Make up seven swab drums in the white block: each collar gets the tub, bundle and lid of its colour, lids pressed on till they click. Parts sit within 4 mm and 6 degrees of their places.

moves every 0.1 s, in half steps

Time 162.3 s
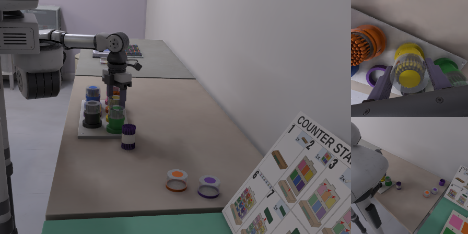C521 R455621576500600500574500433057e366572592

R500510500500500500515
R500508500
hold
hold
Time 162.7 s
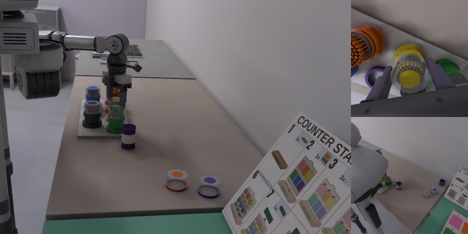C521 R455623576500600500574500433068e366573592

hold
hold
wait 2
R500466500
R504436495
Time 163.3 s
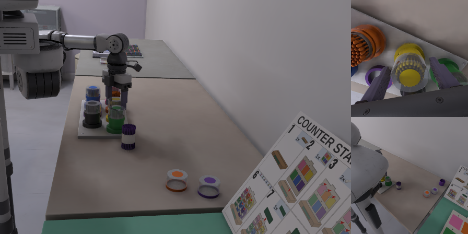C521 R455621576500600500574500433072e366572592

R523432468500502500500
R544452439
R560470420500504500500e586454526
R562484412498506499500e599456522
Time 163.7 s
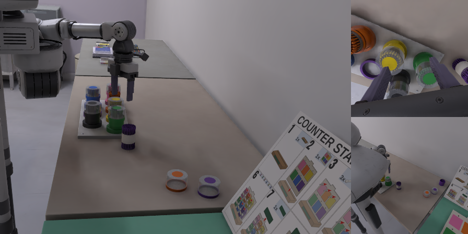C521 R463610565500600500573501431072e378563595

R564490408
R562496408498504499500
R561498405500504500500
R561500405500506500500
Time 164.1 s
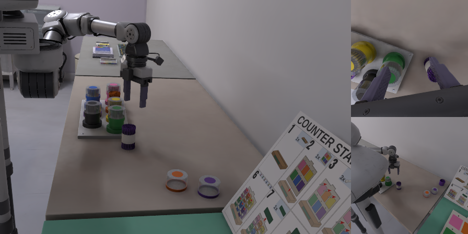C521 R476608546500600500570500429072e402554598

R559502405
R556504406498504499500e628502488
R555506403498506499500e629510480
R555508403e623498467
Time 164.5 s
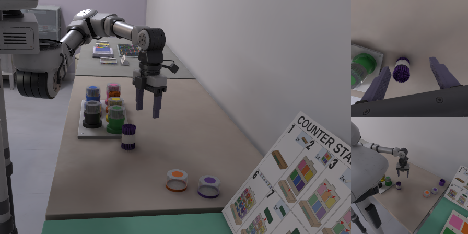C521 R488609526499600500568500426072e429552595

R551510402500504500500e620492453
R550510401500504500500e620516453
R550514401499506497500e614526446
R548516400499506497500
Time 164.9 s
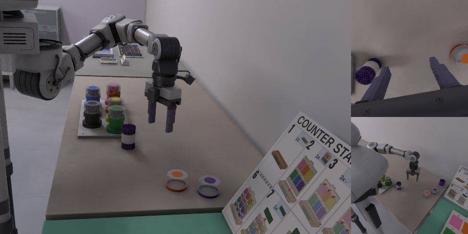C521 R498611505500600500565500424072e454554584

R543520401
R541524400500504500500
R541530402500506500500
R537536407498506499500
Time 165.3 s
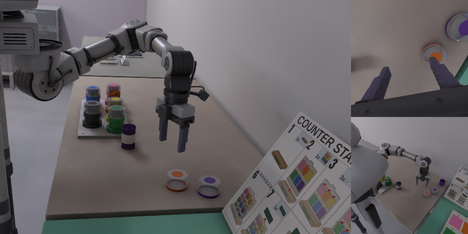C521 R507616484499600501563501422072e473554568

R528546425
R519548447
R510532472500502500500
R503512491
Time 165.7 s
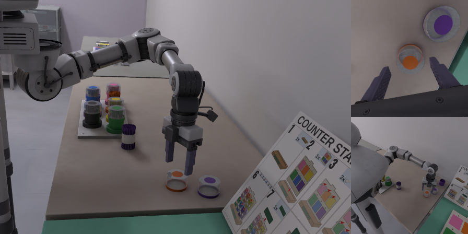C521 R512625472499600500561501421072e483558558

hold
hold
hold
R500530500
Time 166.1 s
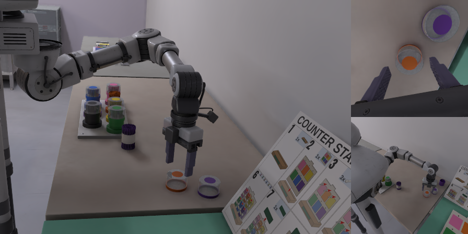C521 R512625472500600500561500421072e483559558

R499558502
R499558502
R500538500
R501518498
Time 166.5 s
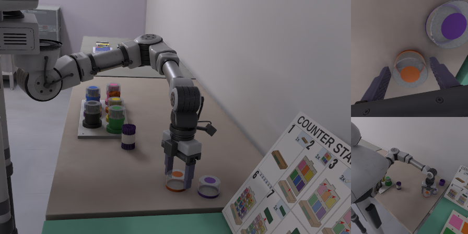C521 R512635472500600500561500421072e484563558

hold
hold
R499500502501500498484
hold
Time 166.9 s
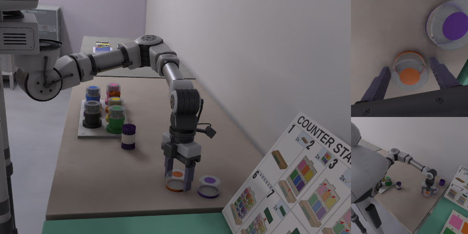C521 R512636472500600500561500421072e484564558

R500500500
hold
hold
hold
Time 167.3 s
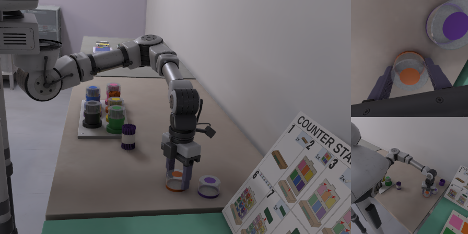C521 R512636472500600500561500421057e484564558

hold
hold
R495466507
R491432518
R480418544500498500500
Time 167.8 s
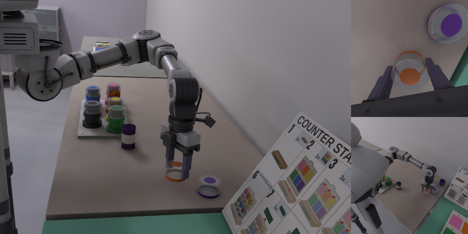C521 R510627475501600500561500421057e482560559

R467424567
R460434585499498502500
R454446594499498502500
R453456598
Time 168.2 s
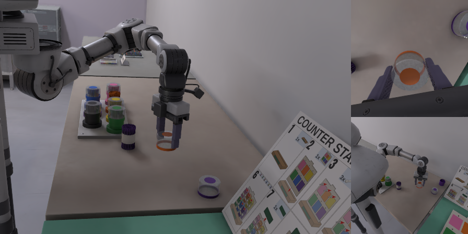C521 R502614493500600500562500422057e468554574

R450464601500498500500
R451470603500496500500
R450474605
R450478605
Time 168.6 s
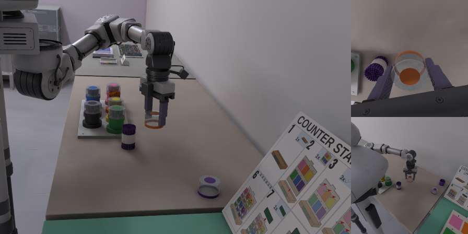C521 R492608514501600500563499423057e446554590

R448482605501498503500
R448486605501496503500
R448488606500496500500
R448490606e371528525
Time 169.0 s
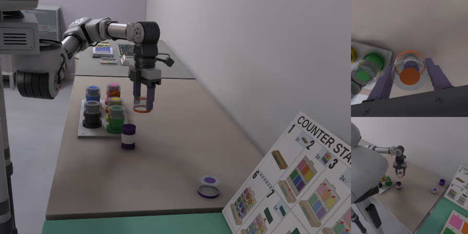C521 R481604536501600499565499424057e421560599

R450492607500498500500e365502508
R450494607502498501500e371500497
R448496606502496501500e375496486
R448498606e382496478
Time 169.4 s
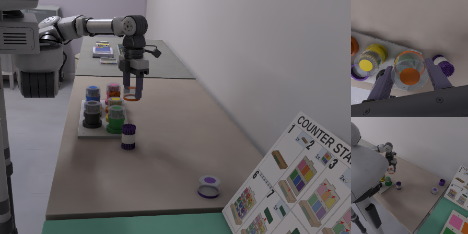C521 R470603558500600500567499425057e393561599

R450500607e395500474
R450502607502498501500e407494468
R448504605502496501500e416498467
R448506605e428504469
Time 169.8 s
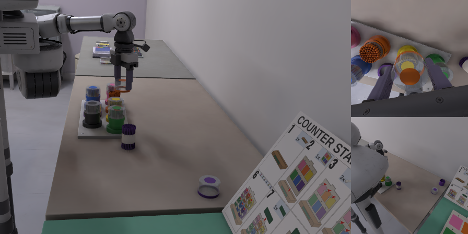C521 R459604580500600500568500427057e372561593

R449508603500498500500e438492466
R455512592500498500500e453492472
R463518576502498501500e468502482
R480524544e487514495
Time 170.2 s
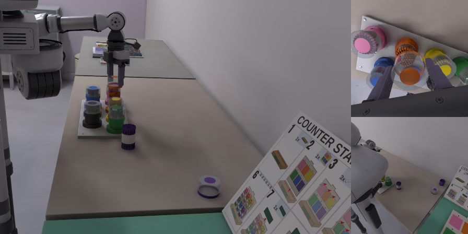C521 R451607598500600500569500427057e362561587

R494526515
R500518500
R501510498
hold
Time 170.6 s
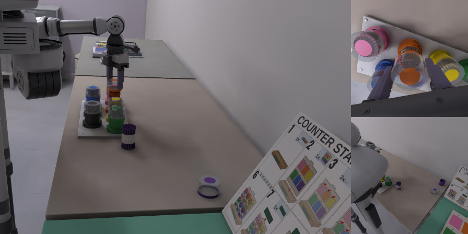C521 R450610598500600500569500427057e361563587

hold
hold
R502510501
R502524501500502500490
R502538501500514500490
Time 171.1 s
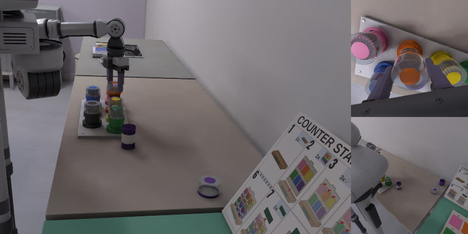C521 R451614598500600500568500426057e361565588

R502544501500524500490
R500538500500506500500
R500526500500480500500
R498514499500464500500
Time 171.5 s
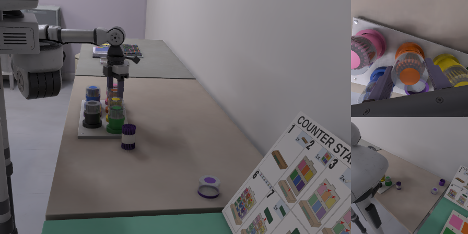C521 R451620599500600500569500428057e361569588

R498510499500466500500
R500510500500492500500
R502512501500518500500
R502522501500522500500
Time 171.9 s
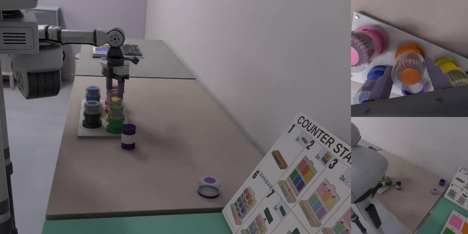C521 R451621598500600500571500429057e361569588

R500532500
R500534500
hold
hold
hold
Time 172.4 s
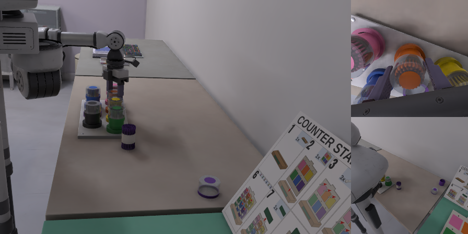C521 R451624598500600501569500428057e361570588

R500500500
R500490500
R500488500
hold
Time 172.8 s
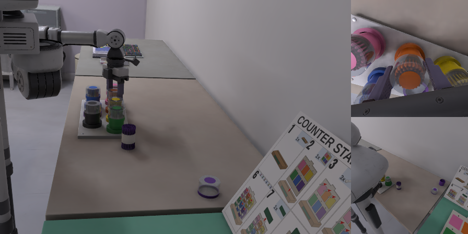C521 R451622598500600500569500428057e361570588

hold
hold
R499504502
R499510502500500500515
hold
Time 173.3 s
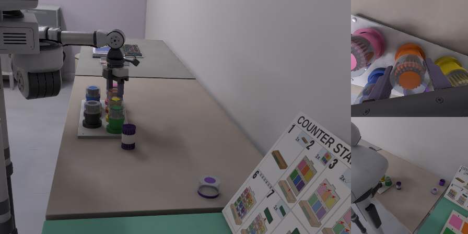C521 R451623599500600500569500427057e361570588

hold
R501500498
hold
hold
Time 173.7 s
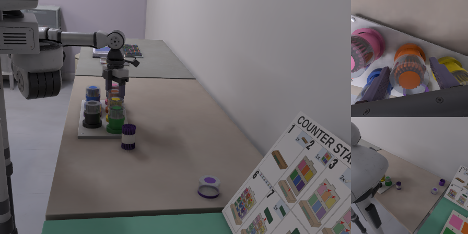C521 R451624599500600500569500427072e361570588

hold
hold
R500464500
R503432497
R527428474
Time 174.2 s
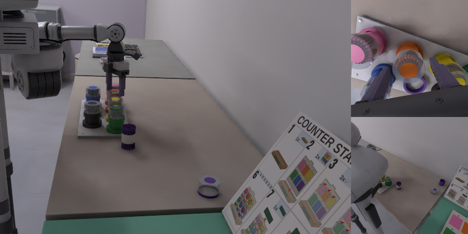C521 R451615598500600500569500428072e361567588

R552446447
R570466426500498500500
R577482418
R580492417
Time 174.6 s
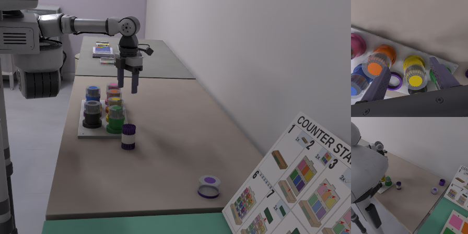C521 R466608583500600501570500428072e374559593

R580498417498498499500e594468522
R578500416
R578500416
R580500417
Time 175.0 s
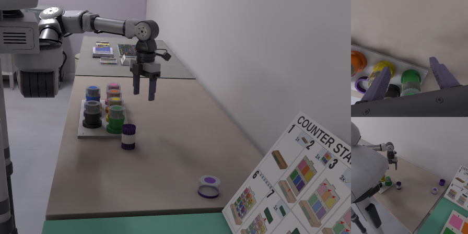C521 R483608565500600500570500429072e395553597

R580500417
R581500415500498500500e621510502
R581502415e623516497
R580504417498498499500
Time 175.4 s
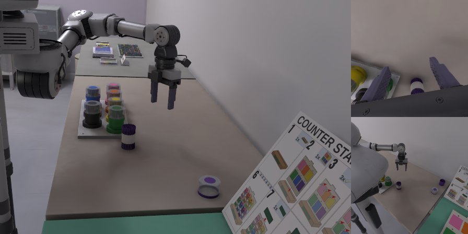C521 R499608547500600500571500430072e420553597

R577502418
R578502416
R578504416
R580504417500498500500
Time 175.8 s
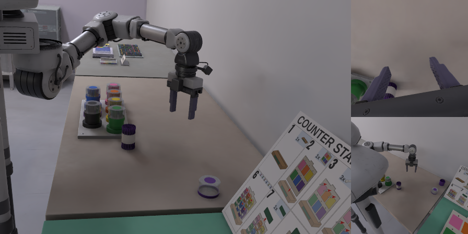C521 R516609530500600500571500430072e444551590

R580504417
R578506416
R578508416
R577510418499498497500
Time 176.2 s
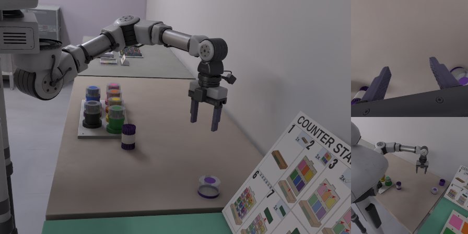C521 R532610512499600500572500431072e464552577

R579510418
R579510418
R579512418500498500500
R579516418
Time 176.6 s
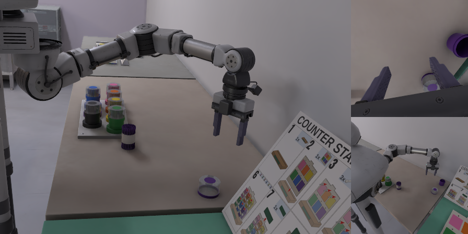C521 R549612495499600500573500432072e481555559

R579518418
R577522420501500498500
R573526423
R565534434
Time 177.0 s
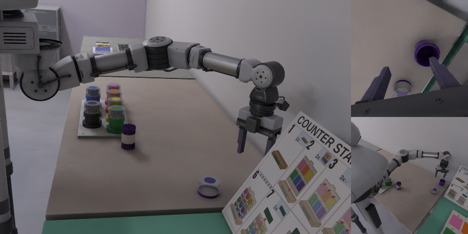C521 R564617478499600500573500432072e493561537

R550538450501498498500
R529526474
hold
hold
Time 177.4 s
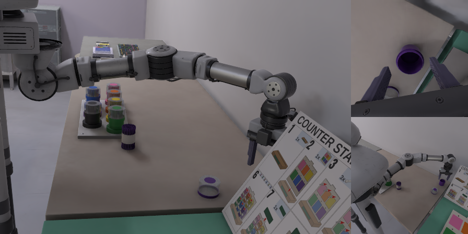C521 R569621473500600500574500433072e496565526

hold
hold
hold
R501532498
R501562496
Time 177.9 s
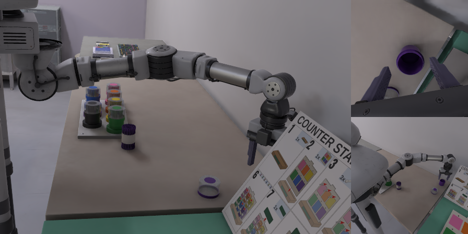C521 R570623473500600500574500433072e496566526

R501564498
R500540500
R500518500
R500506500
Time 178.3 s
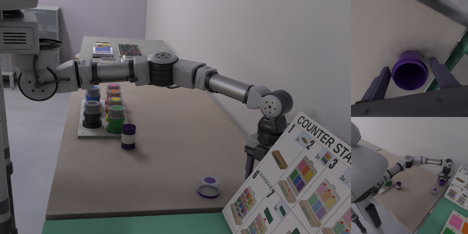C521 R570633473500600500574500433072e497571526

hold
R500498500500500500484
R500498500
hold
